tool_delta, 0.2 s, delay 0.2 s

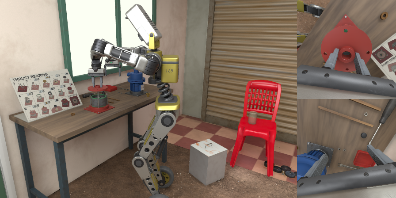R -303 411 1953, 0 100 0, -99 0 10, 110. L -361 417 1612, 0 100 0, -100 0 10, 43. Base. Camera 591, 0 31 95, 100 0 0

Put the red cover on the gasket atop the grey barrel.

R500500500500500500500 L501498512499499501487
